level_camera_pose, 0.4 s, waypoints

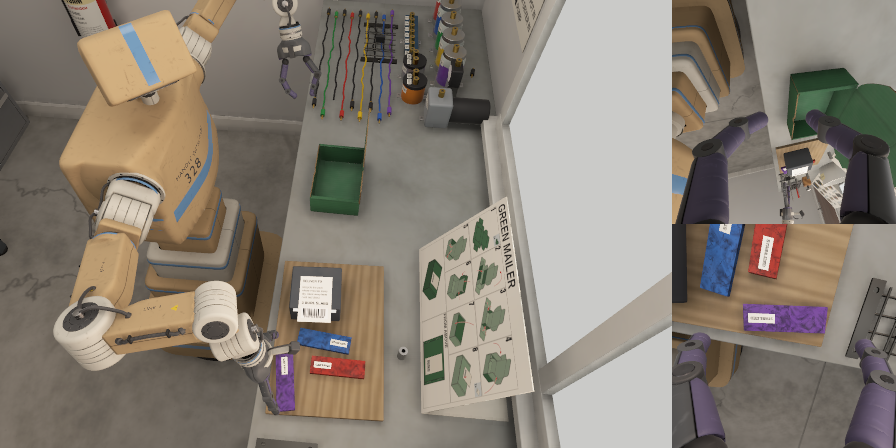R -112 996 273, 20 98 3, 8 1 -100, 126, tips 0 -79 144, 0 78 144. L -82 918 1036, 17 88 -44, 98 -21 -5, 36, tips 0 29 146, 0 -23 147. Base. Camera 1101, 1 84 54, 100 -2 0
R472749318520598503508501400126t500500500i500500500 L480730509517588456598479495036t500500500i500500500 B500500500

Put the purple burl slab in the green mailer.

R473752318521598501508500400126 L480730509517588456598479496027t500493499i500506499
